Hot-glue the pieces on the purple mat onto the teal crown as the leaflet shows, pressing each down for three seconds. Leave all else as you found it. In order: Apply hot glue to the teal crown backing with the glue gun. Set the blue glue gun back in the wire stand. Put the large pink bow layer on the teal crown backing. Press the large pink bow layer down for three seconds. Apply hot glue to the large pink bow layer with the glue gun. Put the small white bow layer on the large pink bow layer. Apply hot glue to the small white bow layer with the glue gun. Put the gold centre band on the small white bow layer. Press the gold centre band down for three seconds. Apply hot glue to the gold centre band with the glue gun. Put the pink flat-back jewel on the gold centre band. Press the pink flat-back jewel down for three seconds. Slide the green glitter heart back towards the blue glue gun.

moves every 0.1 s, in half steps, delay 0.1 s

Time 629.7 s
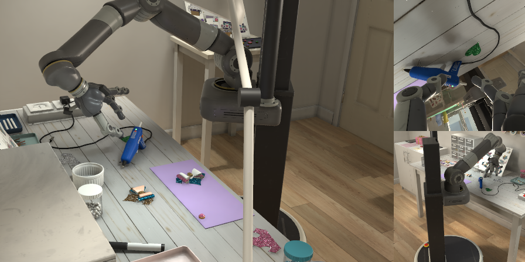C523 R441653621553576539487462592056t500459675i530625657m500539678r470624657e457566670

R519482477472426510500e538448506
R525490476471426507500e534452515
R527494475472428502500e530458522
R529496475471428498500e525464529
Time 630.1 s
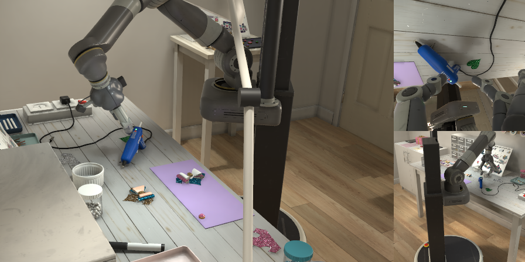C523 R445650616523588542439479576056t500459675i530625657m500539678r470624657e466554671

R530498477470428494500e518470535
R528498479474432492500e510476537
R522498481479444490500
R515498486484460491500
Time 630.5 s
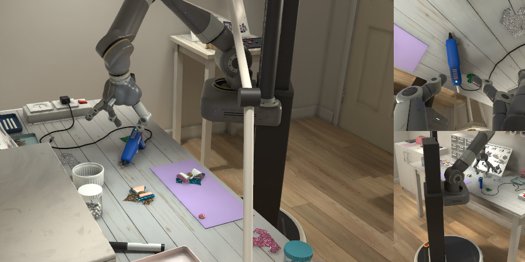C523 R451649611507595531407495535056t500459675i530625657m500539678r470624657e470548677

R509500494490480494500
R502500500
hold
hold
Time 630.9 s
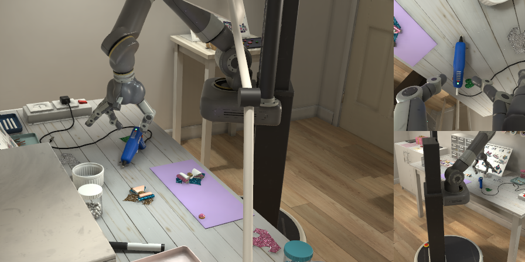C523 R453649609506596527402500522056t500459675i530625657m500539678r470624657e470547680

hold
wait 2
R504520507500502500500
R505540513500504500500t500503500m500496500
R505546515i500499501
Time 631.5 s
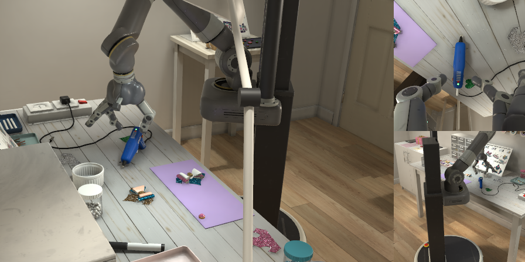C523 R453651610506596527403500523056t500459675i530625657m500539678r470624657e469547681

R504544516t500510499i500496504m500484497r500495504
R503542514t500502500i500500501m500497500r500501500e482516504
R502534510t500509498i500496504m500487497r500496503e484516504
R501520506t500498501i500502498m500506502r500503497
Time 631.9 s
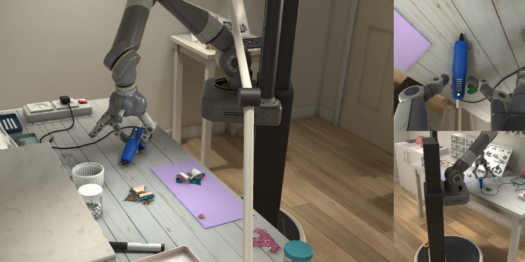C523 R454661613507596527403500524040t500465675i530623658m500528676r470622659e466550681

Rr500502498
Ri500503497m500509502
Rt500503501m500496501
Rt500505500m500495500
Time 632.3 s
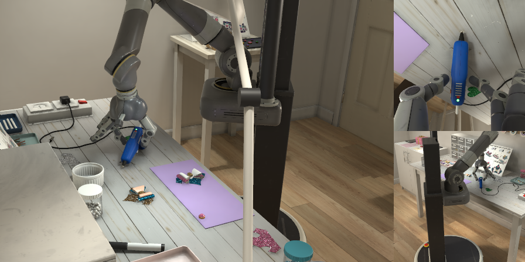C523 R454664614507596527403500524046t500464676i530622660m500533678r470624657e465551681

hold
Rt500505500m500494500
Rt500505500m500494500
Rt500505500
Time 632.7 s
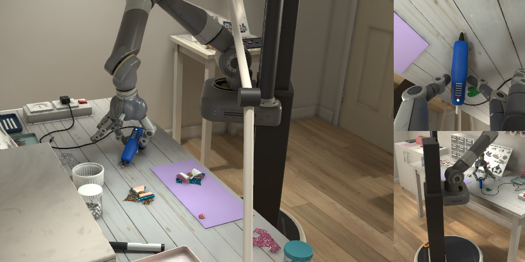C523 R454664614507596526403500524036t500469676i530621660m500528678r470624657e465551681

Rt500501500m500498499
Rt500509497i500501499m500486495r500498502
Rt500517494i500498502m500473489r500495504
Rt500523491i500494505m500465484r500492506
Ri500492506r500492506
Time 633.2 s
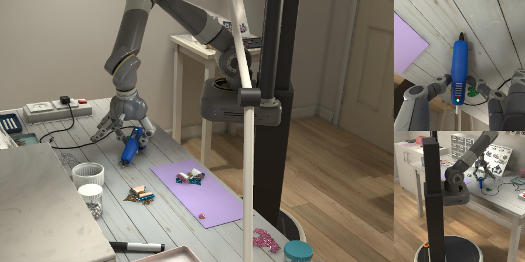C523 R454664614507596526403500524030t500471676i530620661m500524678r470623658e465551681

Rt500523492i500492506m500466485r500492506
Ri500493505r500492505
Ri500493505r500492505
Ri500494504r500492505
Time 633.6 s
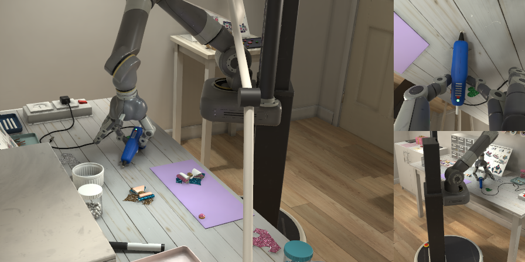C523 R454664614507596527403500524028t500472675i530612668m500524678r470613666e465551681

hold
Ri500499500r500494504
R500496500i500499500r500494504
R500476500i500498501r500494504
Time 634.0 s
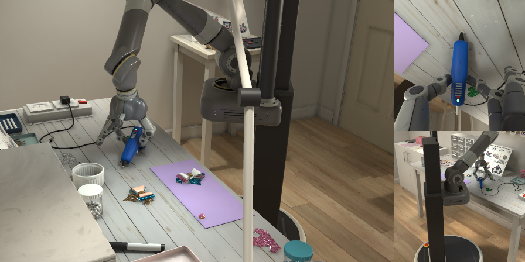C523 R454664614507596527403500524028t500472675i530606672m500524678r470605670e465551681

R504456499500498500500i500495503r500493504
R515454495500488500500i500495503r500493503
R526462486502478500500
R534476480502472500500
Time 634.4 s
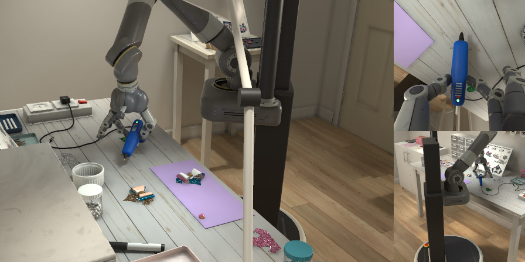C523 R455657613506596527402500520028t500472675i530602674m500524678r470597675e469547682

R538488479502468500500e511496483
R539496481502466500500e508498482
R539498481502466500500e510496481
R539496481502466502500e512496481
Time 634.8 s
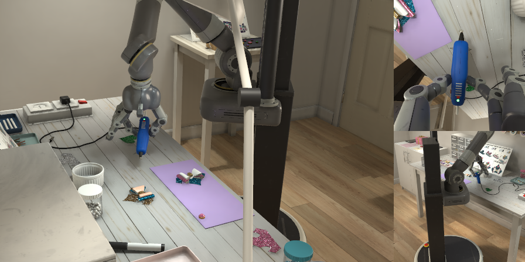C523 R463653609499596529400500496028t500472675i530600674m500524678r470594676e472546678

R541496481500468500500
R541498481500468500500
R538496479502466500500
R540496479502466500500
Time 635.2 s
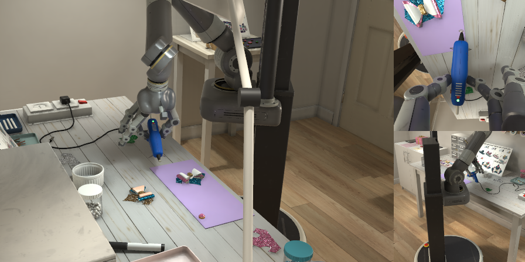C523 R472653604491596528404500471028t500472675i530600674m500524678r470594676e475545674

R539498481500466502500
R539498481500466502500
R541496481500468500500e509500484
R539496481500468500500e507500484
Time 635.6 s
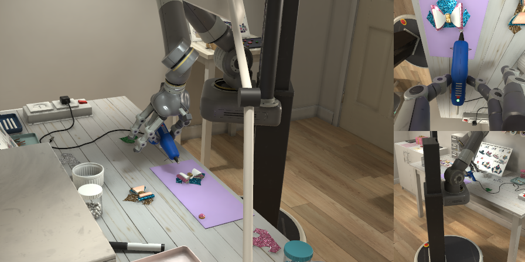C523 R481652600483595526416500446028t500472675i530600674m500524678r470594676e478544669

R539496483500466500500
R541496481500466500500
R539498481500468500500
R535498484500470500500
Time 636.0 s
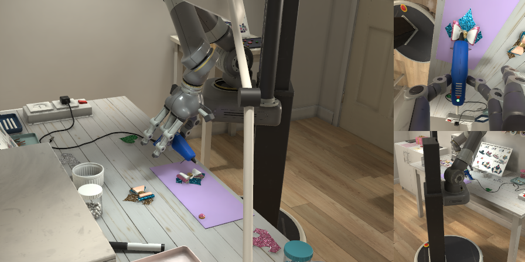C523 R489652595477595521433500426028t500472675i530600674m500524678r470594676e481543666

R531496485500472502500
R526496486500478502500
R521498491500484500500
R511498495500490500500
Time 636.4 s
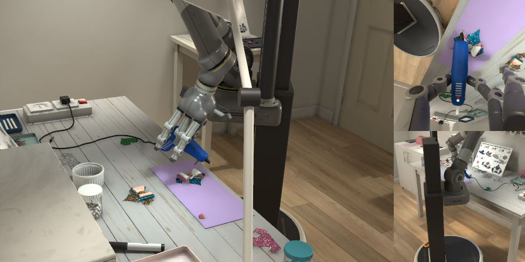C523 R496652591472595516450500414028t500472675i530600674m500524678r470594676e484542663

hold
hold
hold
hold
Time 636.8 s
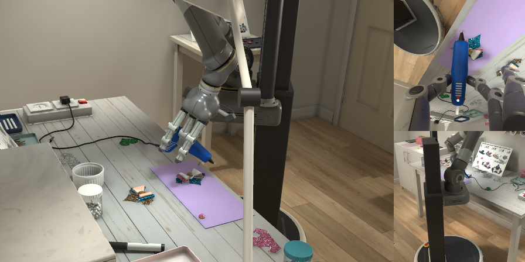C523 R498651591471594515454500411028t500472675i530600674m500524678r470594676e484542662

hold
hold
R500498492507500511500e512506471
R498494482513500524500e532510444
R502492473517500529500
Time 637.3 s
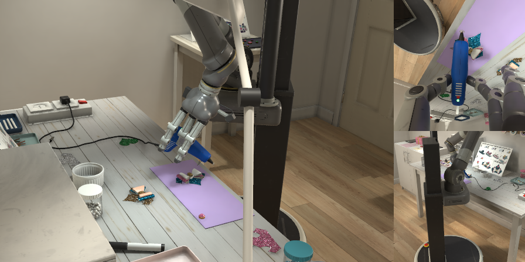C523 R497651590468593517453500412028t500472675i530600674m500524678r470594676e485543660

R500492473518500533500
R500492473519498537500
R500492473519498537500
R500492473516500535500
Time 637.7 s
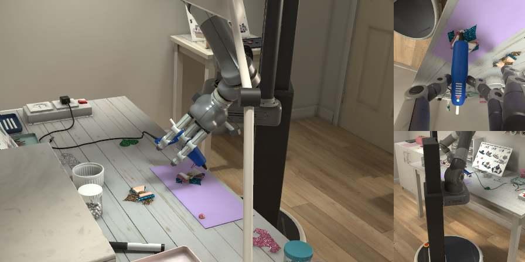C523 R496650585447580529453501412028t500472675i530600674m500524678r470594676e497546643

R501498475516500533500
R500510482512498526500
R501520487508498517500
R499524496
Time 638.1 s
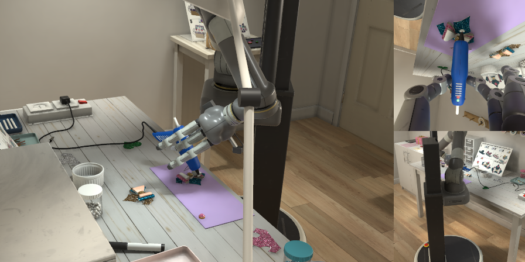C523 R496649580431562537453501412028t500472675i530600674m500524678r470594676e509553630

R500522500
R500514500
hold
hold
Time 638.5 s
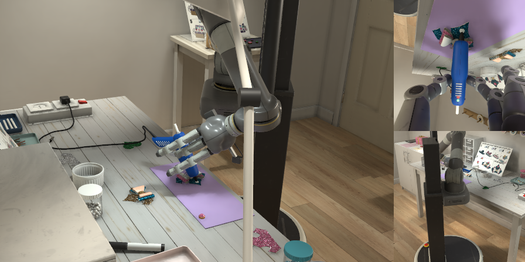C523 R496654579429559538453501412028t500472675i530600674m500524678r470594676e510557626

hold
R500474502
R497452503500504500500e500476520
R482454512494518493500
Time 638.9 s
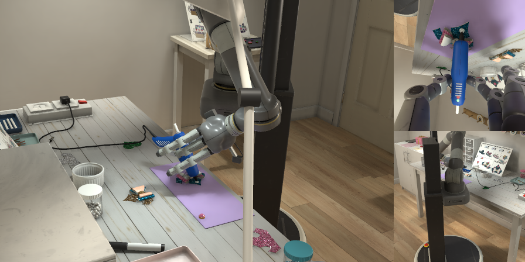C523 R496652579429559538453500411028t500472675i530600674m500524678r470594676e511555627

R464474520491532486500
R449492530488542484500
R448504532486548483500
R446508533484548483500
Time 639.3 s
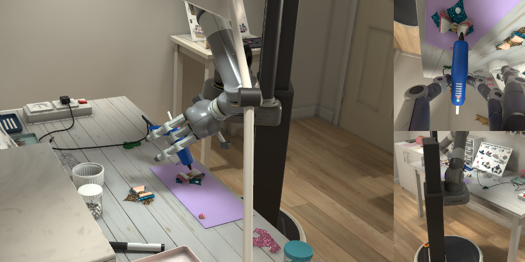C523 R489646584443568547436500424028t500472675i530600674m500524678r470594676e503552634

R446510535480548484500
R447508537478548486500e427498557
R447508537479548488500
R447510537477548491500
